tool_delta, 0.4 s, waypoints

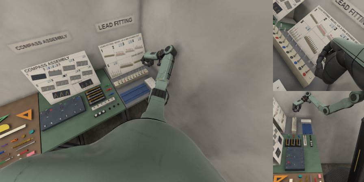R 81 606 687, -19 97 15, -79 -24 56, 0, tips 21 49 128, 26 62 130, 8 53 78, -13 51 69. Base. Head 14 56. Camera 1531, 0 83 56, 100 0 0

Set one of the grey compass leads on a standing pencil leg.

R519440505488460480500t501494500i498508501m500500510r500498510 B500500500
